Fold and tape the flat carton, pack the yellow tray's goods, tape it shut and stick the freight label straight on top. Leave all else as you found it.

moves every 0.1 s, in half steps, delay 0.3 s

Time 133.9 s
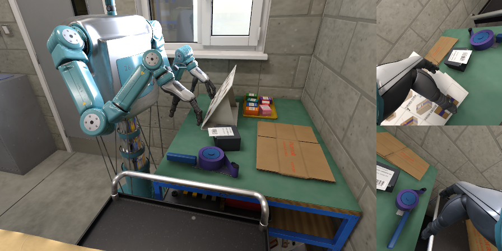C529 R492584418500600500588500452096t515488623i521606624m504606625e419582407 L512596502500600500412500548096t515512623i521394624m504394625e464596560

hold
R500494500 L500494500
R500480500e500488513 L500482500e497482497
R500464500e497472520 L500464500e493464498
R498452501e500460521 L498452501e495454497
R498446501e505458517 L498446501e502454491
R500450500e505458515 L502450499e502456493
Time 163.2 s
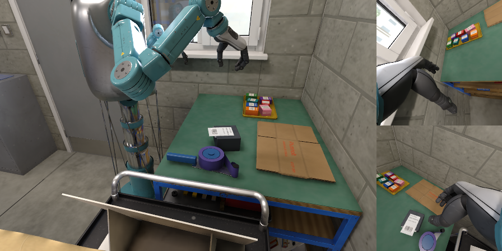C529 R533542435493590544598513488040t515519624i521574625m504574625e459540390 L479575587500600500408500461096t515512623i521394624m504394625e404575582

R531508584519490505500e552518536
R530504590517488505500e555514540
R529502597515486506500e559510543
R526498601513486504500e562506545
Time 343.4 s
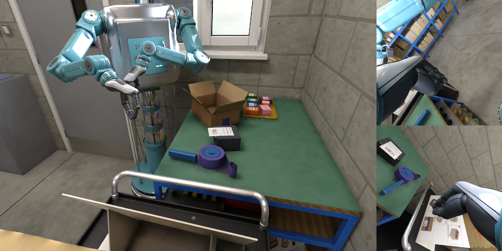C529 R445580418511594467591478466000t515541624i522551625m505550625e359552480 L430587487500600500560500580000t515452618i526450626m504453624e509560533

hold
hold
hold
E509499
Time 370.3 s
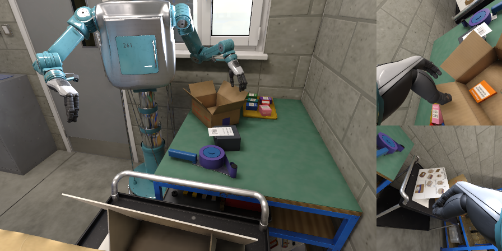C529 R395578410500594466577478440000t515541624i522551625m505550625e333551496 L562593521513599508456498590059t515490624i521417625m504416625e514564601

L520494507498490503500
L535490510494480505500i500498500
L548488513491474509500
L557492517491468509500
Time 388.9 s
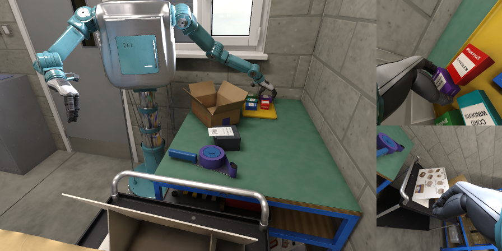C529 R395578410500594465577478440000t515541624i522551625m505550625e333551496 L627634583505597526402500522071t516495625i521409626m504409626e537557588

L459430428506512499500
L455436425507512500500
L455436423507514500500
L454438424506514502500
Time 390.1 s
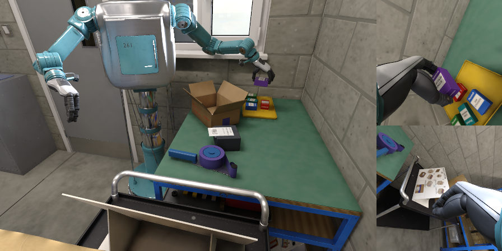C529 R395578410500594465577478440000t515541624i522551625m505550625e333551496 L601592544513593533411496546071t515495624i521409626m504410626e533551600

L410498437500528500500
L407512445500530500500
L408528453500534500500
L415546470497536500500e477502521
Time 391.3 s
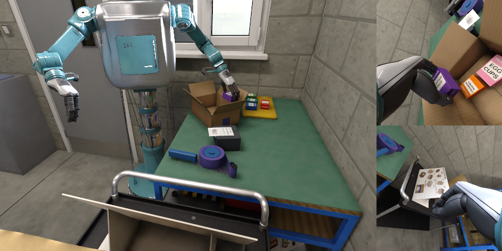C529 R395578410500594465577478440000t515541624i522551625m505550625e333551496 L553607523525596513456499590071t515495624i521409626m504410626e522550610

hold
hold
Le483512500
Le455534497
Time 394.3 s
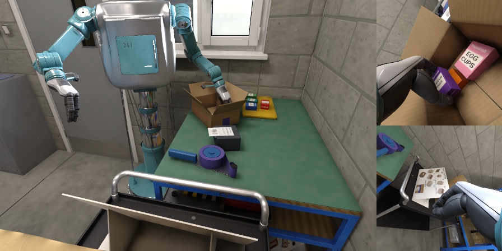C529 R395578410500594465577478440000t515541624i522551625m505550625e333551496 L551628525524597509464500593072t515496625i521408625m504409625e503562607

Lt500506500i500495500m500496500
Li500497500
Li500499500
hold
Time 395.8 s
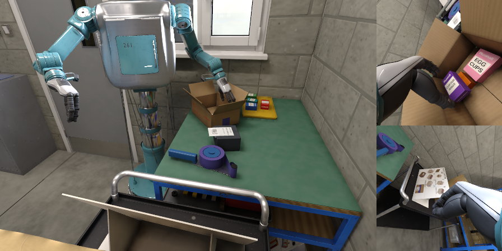C529 R395578410500594465577478440000t515541624i522551625m505550625e333551496 L551615525525597509464500593085t515503624i521404626m504404625e506558610

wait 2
L501500498
B500500502
L501500496500502500500 B501499504
L499500494500504500500 B502499506
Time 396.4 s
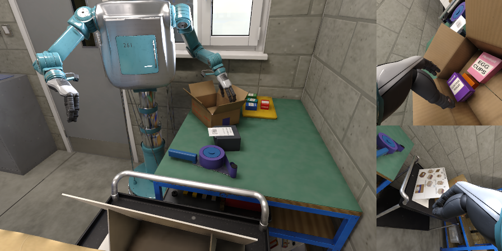C529 R395578410500594465577478440000t515541624i522551625m505550625e333551496 L551611525524597509464500593085t515503624i521404626m504404625e507557611

L497500490500504500500 B503499508
L497500488499504502500 B504498511
L498500486499504502500 B505497513
L497500485500506500500 B505497514
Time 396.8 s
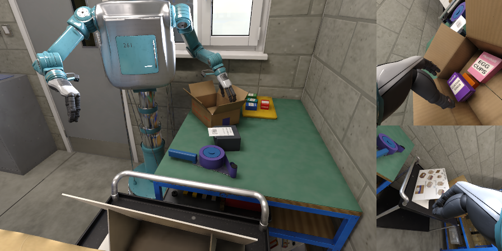C529 R397578409500594465577478441000t515541624i522551625m505550625e334551494 L551610525525596509464500593085t515503624i521404626m504404625e507557611

L497500485500508500500 B505498515
L497500485500508500500 B506498517
L497500482500508500500 B507497519
L497500479500508500500 B507496520
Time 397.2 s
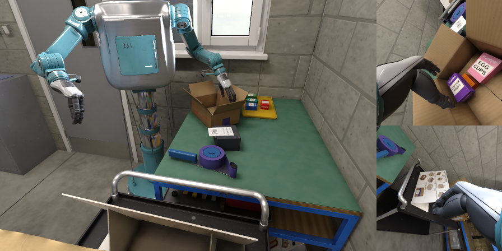C529 R402578405502594466580478444000t515541624i522551625m505550625e335551489 L551610525524597509464500593085t515503624i521404626m504404625e507557611

L496500478500508500500 B507496521
L495500476500508500500 B508496522
L495500476500510500500 B508496523
L495500476500510500500 B508496523
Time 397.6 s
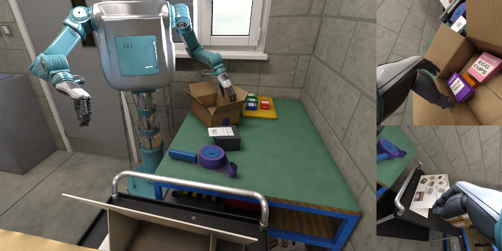C529 R410578401504594466583478449000t515541624i522551625m505550625e338551481 L551611525524597509464500593085t515503624i521404626m504404625e506558610

L494500477500510500500 B508496524
L495500477500510500500 B508496524
L497500476500510500500 B508496524
L496500477500510500500 B508496523
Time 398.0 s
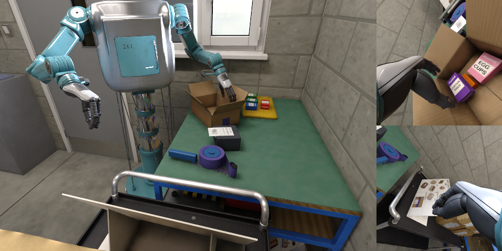C529 R420578397506594466586478454000t515541624i522551625m505550625e343551471 L551610525524597509464500593085t515503624i521404626m504404625e505559610

L496500477500510500500 B508496523
L495500478500510500500 B508496522
L495500478500508500500 B508496522
L497500480500508500500 B507497521
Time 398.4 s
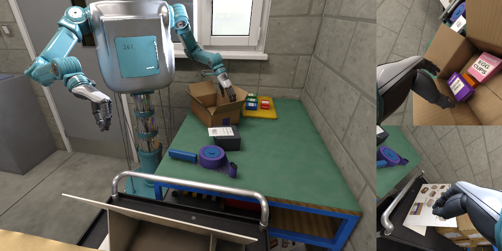C529 R430578393509594467589478461000t515541624i522551625m505550625e348551461 L551610525524597509464500593085t515503624i521404626m504404625e504559609

L497500480498508501500 B507497519
L495500484498508501500 B506497518
L496500483500508500500 B506497517
L497500485500506500500 B505497515
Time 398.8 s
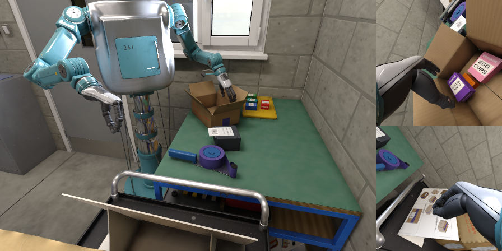C529 R440578390511594467592478467000t515541624i522551625m505550625e353551452 L551610525524597509464500593085t515503624i521404626m504404625e502560609

L498500487500504500500 B505498513
L498500489500504500500 B504498511
L499500491500504500500 B503498509
L497500492500504500500 B502499507
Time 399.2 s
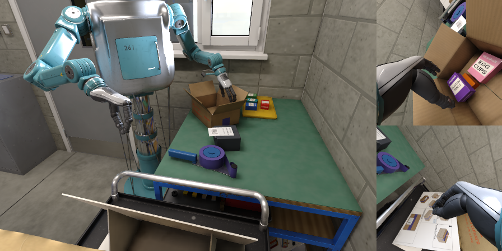C529 R447578388512594468593478471000t515541624i522551625m505550625e358551446 L551611525524597509464500593085t515503624i521404626m504404625e502560609

B502499505
L501500497 B501500503
hold
hold
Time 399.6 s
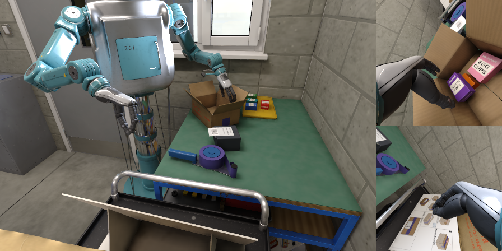C529 R451578387513594468594478474000t515541624i522551625m505550625e360551443 L551611525524597509464500593085t515503624i521404626m504404625e501561608

hold
hold
L504488495500496500500t500499500m500501500
L511472491498490501500t500494500i500506500m500507500
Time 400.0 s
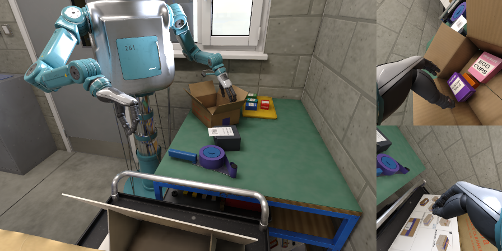C529 R452578387513594468594478474000t515541624i522551625m505550625e361551442 L551611525524597509464500593085t515503624i521404626m504404625e501561608

L523448484498482501500t500488500i500511500m500512500
L536432483498474501500t500489500i500511500m500511500
L552432494498468504500t500498500i500501500m500501500
L567442511496466505500t500492500i500504500m500502500
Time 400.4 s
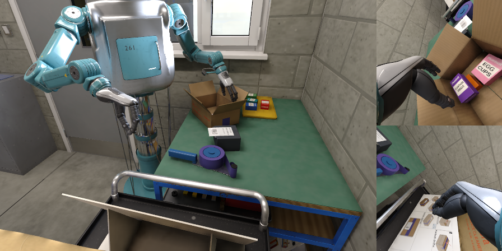C529 R452578387513594468594478474000t515541624i522551625m505550625e361551442 L553607524523597510459501591077t515499625i521407626m504408625e502562607

L580460529496466505500t500498500i500502500
L589478542495466503500t500496500i500504500m500503500
L591496550494468501500t500501500i500501500
L590510553493470500500
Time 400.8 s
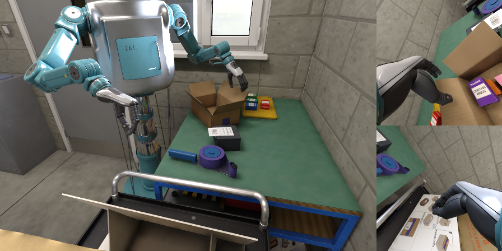C529 R452578387513594468594478474000t515541624i522551625m505550625e361551442 L564593524518598512440501580061t515490625i521415626m504414625e509564600

L587524555492474498500
L582536555492476498500
L579548557491478501500
L576554557491480501500
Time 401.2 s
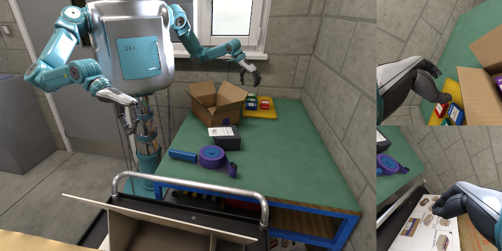C529 R452578387513594468594478474000t515541624i522551625m505550625e361551442 L583593534514598511423504564058t515490625i521417626m504416625e513564598

L574560556492480502500
L571562555493482504500
L568562555494482506500
L565562554495484508500
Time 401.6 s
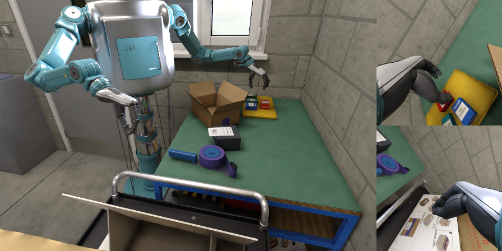C529 R452578387513594468594478474000t515541624i522551625m505550625e361551442 L600603546511599506414506550059t515490625i521417626m504416625e514564596

L563562553495484508500
L558556549495484508500
L543542537497488507500
L529526525498494504500
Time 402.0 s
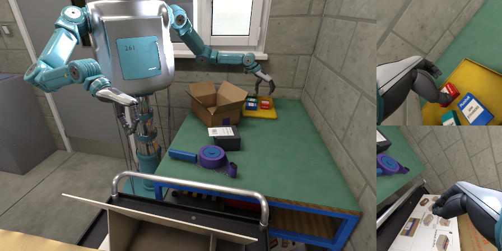C529 R452578387513594468594478474000t515541624i522551625m505550625e361551442 L614616557504600502408503539059t515490625i521417626m504416625e521563592

L513514513
hold
hold
hold
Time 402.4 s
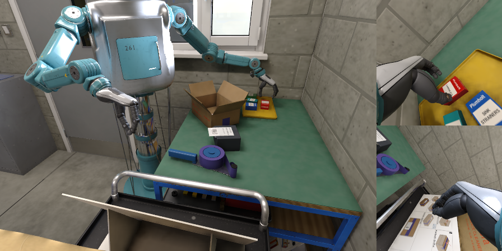C529 R452578387513594468594478474000t515541624i522551625m505550625e361551442 L622624564499600499405500532059t515490625i521417626m504416625e530559585

L501512502
L499526503
L498538504
L496544505
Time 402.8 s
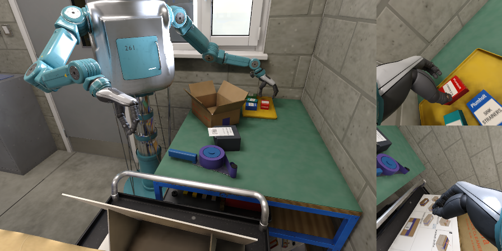C529 R452578387513594468594478474000t515541624i522551625m505550625e361551442 L622625565500600500405500532059t515490625i521417626m504416625e531559585

L498544504
L499538503
L500528500
L500518500
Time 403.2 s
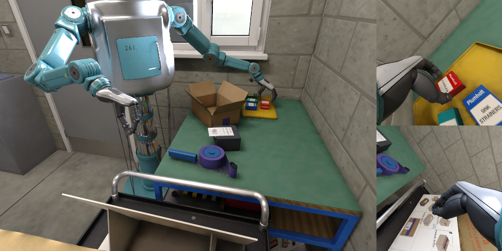C529 R452578387513594468594478474000t515541624i522551625m505550625e361551442 L621633566500600499405500532059t515490625i521417626m504416625e532559581

L500508500
hold
hold
Lt500498500i500502500m500503500
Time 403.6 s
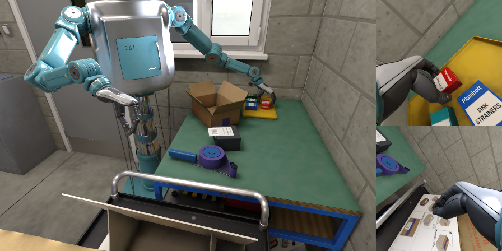C529 R452578387513594468594478474000t515541624i522551625m505550625e361551442 L621638566500600500405500532059t515490625i521417626m504416625e535558576

Lt500496500i500505500m500505500
Lm500505500
Lt500496500i500505500m500505500
Lt500496500i500505500m500505500
Lt500496500i500506500m500505500
Lt500498500i500502500m500501500
